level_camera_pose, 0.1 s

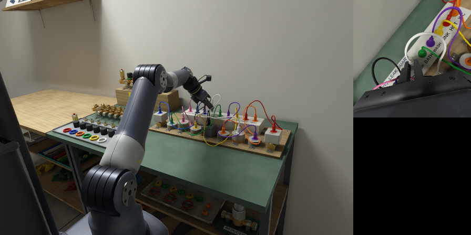R 143 395 1111, 56 80 21, 33 1 -94, 12. Base. Camera 1362, -3 37 93, 100 8 0
R536599528556580521533501406012 B500500500

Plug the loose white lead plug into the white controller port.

R536599528556580521533501406000
